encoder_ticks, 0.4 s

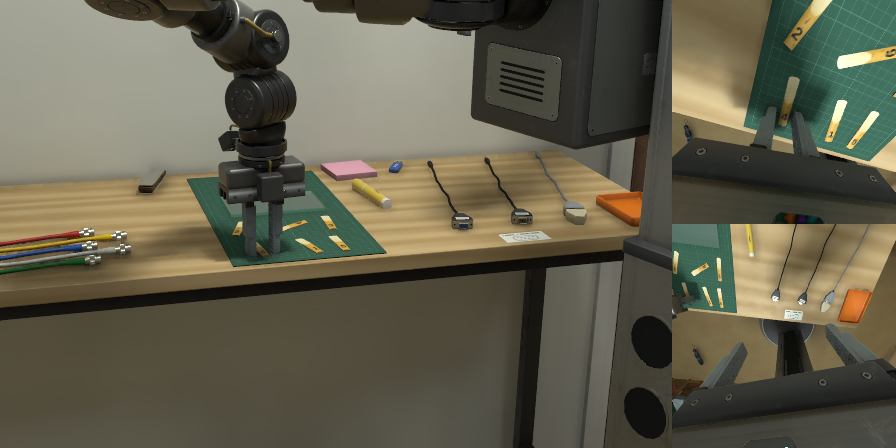R joints 121 5 -81 131 -77 30 -139, 315 -35 306, 0 0 -100, 0 -100 0, 110. L joints 92 44 -122 121 -63 -14 150, 403 303 12, -1 0 -100, -23 -97 0, 23. Torso joints 712. Base. Camera -847 1077 555, 77 -55 -33, -58 -81 1
3419,2110,1122,3536,1173,2388,470,110,3090,2549,662,3429,1335,1887,3758,23,712,0,0,2048

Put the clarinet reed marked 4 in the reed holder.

3419,2110,1122,3536,1173,2388,470,110,3089,2549,662,3431,1335,1886,3760,17,712,0,0,2048
